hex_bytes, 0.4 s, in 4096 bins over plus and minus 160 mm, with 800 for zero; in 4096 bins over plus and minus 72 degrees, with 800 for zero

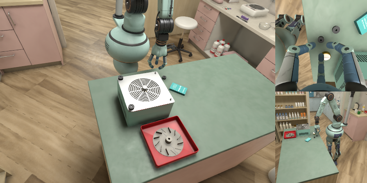R 159 623 795, -1 100 0, -14 0 -99, 35, tips 0 -26 147, 22 13 146, -22 13 147. Base. Camera 1560, 5 74 67, 100 -7 0

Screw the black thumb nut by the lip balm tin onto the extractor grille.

80F7F895880580B6E8C06800800800800800800800800800800800800
